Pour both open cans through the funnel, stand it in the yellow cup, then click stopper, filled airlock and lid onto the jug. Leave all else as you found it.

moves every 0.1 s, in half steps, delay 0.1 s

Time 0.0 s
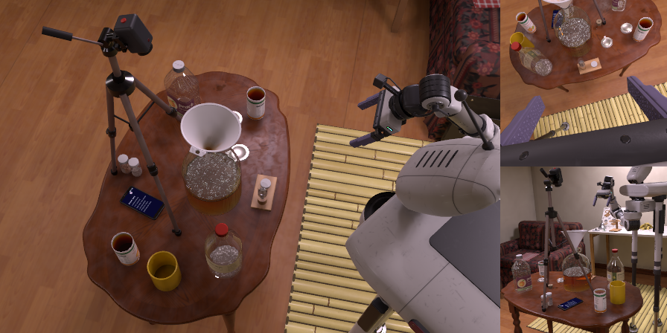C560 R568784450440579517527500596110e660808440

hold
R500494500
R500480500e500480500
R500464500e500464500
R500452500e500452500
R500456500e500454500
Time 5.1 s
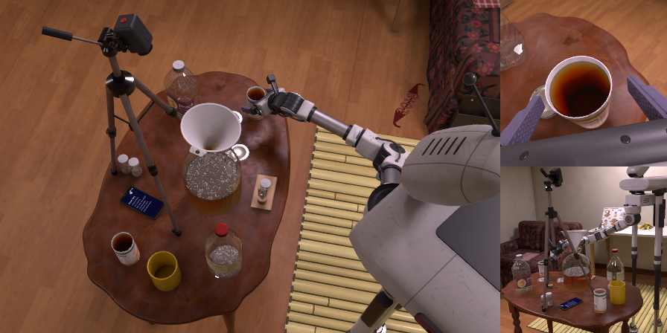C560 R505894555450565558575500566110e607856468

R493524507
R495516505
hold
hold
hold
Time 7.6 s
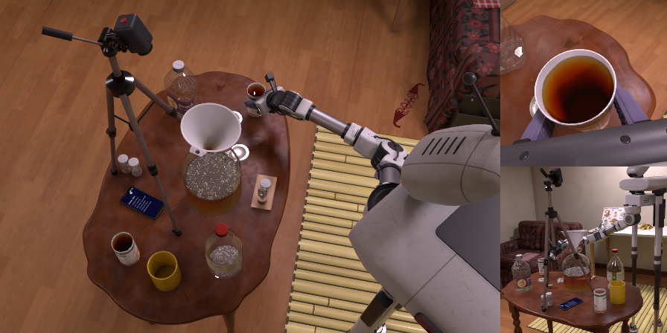C560 R504891556450564558575500566064e607855468

R497400486
R497390476500498500500
R495386466500496500500
R493384458
R493386455500496500500
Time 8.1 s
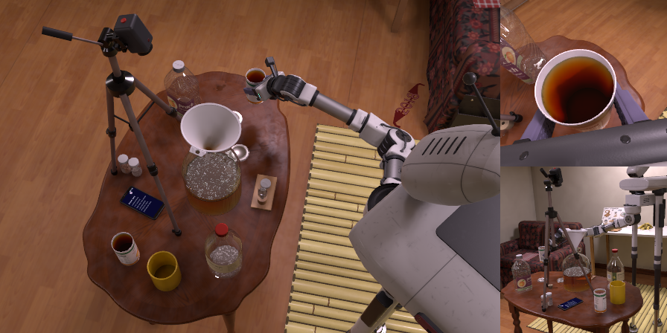C560 R503865550449565557574500567064e610845473

R492388453
R492388451500496502500e507442515
R491388449
R491388447500496500500
R491388447
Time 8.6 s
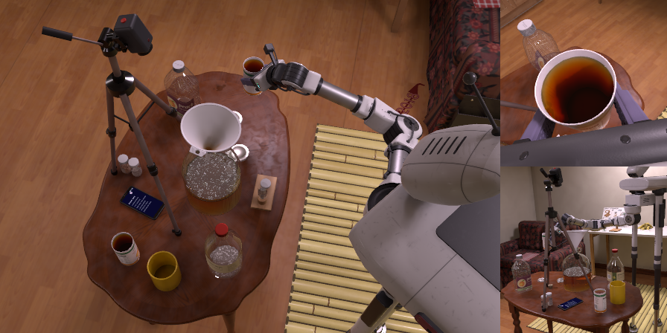C560 R501838538447564555572500569064e612832476

R491390447500498500500
R489390445500498500500
R488390443500496500500
R486392442
R486394440500496502500
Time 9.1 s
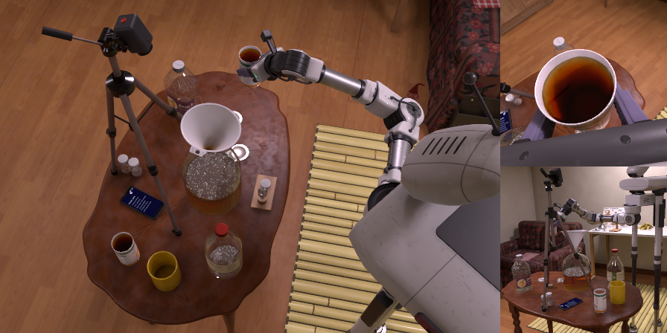C560 R498808523446565553570500572064e609813479

R480398435500494502500
R477404427500494500500
R471418416502492500500
R467432407500492500500
R461456398500490500500
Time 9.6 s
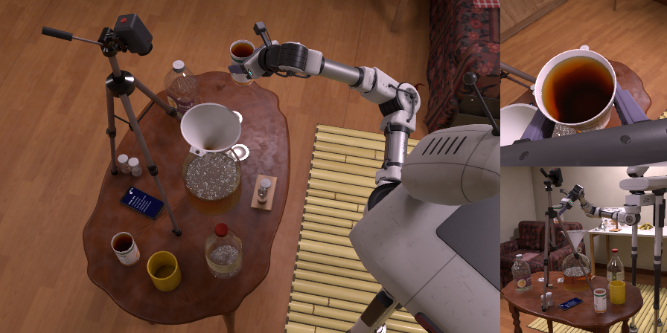C560 R492788506443564551566500575064e603800480

R455474391500490500500
R453496389500490500500
R453508389500490502500
R455520391500490500500
R458522396500492500500
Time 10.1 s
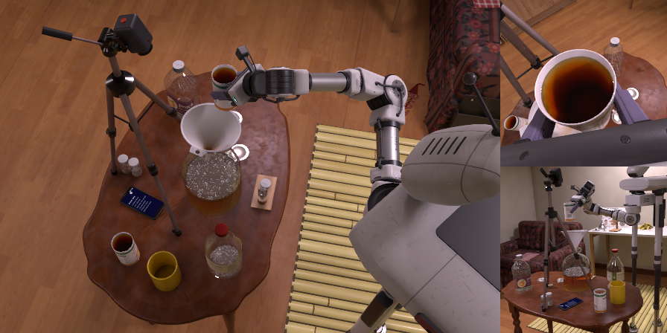C560 R480785479438564546560500580064e592791480

R463522410500494500500
R471520426500494500500e454496497
R479514445
R486510462
R494502479
